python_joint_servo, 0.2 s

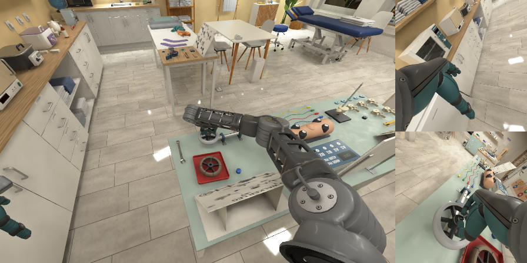R joints 39 63 -47 74 44 -106 131, 452 -626 97, -1 0 -100, -62 -78 0, 9, tips 17 30 107, 18 63 108, 7 44 65, -10 42 58. L joints 81 25 -62 96 49 -97 58, 600 60 391, 0 0 -100, -100 0 0, 96, tips 15 12 123, 21 -106 124, 4 -106 125, -13 -107 122. Torso joints 523. Head -60 47. Camera 200 -69 767, 35 -59 -73, -86 -51 0
right.servo_j([0.686, 1.107, -0.822, 1.286, 0.769, -1.843, 2.282])
right.gripper.move(0.009)
right.move_thumb(0.017, 0.030, 0.107)
right.move_index(0.018, 0.063, 0.108)
right.move_middle(0.007, 0.044, 0.065)
right.move_ring(-0.010, 0.042, 0.058)
left.servo_j([1.410, 0.432, -1.079, 1.671, 0.862, -1.698, 1.008])
left.gripper.move(0.096)
left.move_thumb(0.015, 0.012, 0.123)
left.move_index(0.021, -0.106, 0.124)
left.move_middle(0.004, -0.106, 0.125)
left.move_ring(-0.013, -0.107, 0.122)
torso.move(0.523)
head.move(-1.039, 0.819)

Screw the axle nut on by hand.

right.servo_j([0.653, 1.159, -0.834, 1.367, 0.755, -1.771, 2.196])
right.move_thumb(0.017, 0.029, 0.107)
right.move_index(0.018, 0.064, 0.108)
right.move_middle(0.007, 0.043, 0.072)
right.move_ring(-0.010, 0.041, 0.064)
left.servo_j([1.410, 0.432, -1.079, 1.672, 0.862, -1.698, 1.009])
head.move(-1.036, 0.820)
